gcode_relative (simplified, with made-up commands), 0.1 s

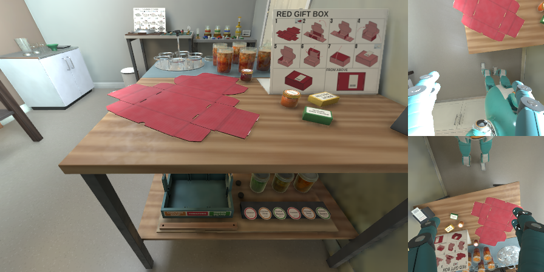R 438 -18 511, 0 0 -100, 0 100 0, 126, tips 0 -75 146, 12 74 147, -12 74 147. L 369 295 527, 0 0 -100, 0 -100 0, 126, tips 0 75 145, 12 -74 147, -12 -74 147. Base. Head 10 37. Camera 193 15 255, 79 14 -60, 17 -98 0

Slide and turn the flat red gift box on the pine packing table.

M100 (base) 17.0 14.6 0.8
